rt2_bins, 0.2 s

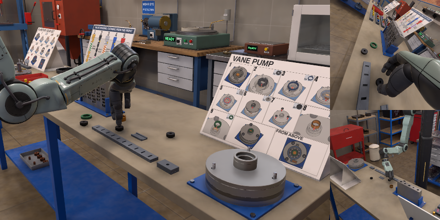R 295 465 48, 0 0 -100, -36 93 0, 41, tips 20 26 149, 31 87 150, 8 86 149, -13 48 80. Base. Camera 622 -575 430, -14 94 -31, 99 15 0

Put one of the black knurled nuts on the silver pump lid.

0 131 127 116 128 128 128 163 128 128 128 128 128 128 128 128 128 128 128 128 128 128 128
